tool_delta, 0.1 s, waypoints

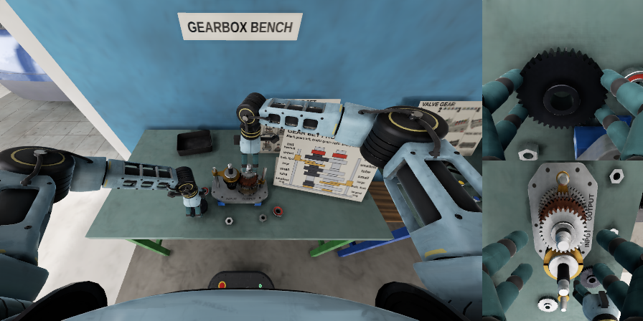R 30 473 372, 0 100 0, 0 0 -100, 61, tips 19 -39 131, 19 39 131, -19 39 131, -19 -39 131. L -190 681 283, 0 100 0, 0 0 100, 66, tips 19 40 131, 19 -42 132, -19 -41 131, -19 40 131. Base. Head 0 52. Camera 728, 0 79 62, 100 0 0

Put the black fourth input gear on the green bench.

R500501517500500499501t500500501i500500500m500500500r500500500 L500499514500500500486t499482498i501529495m501528495r501474495 B500500500 E500498
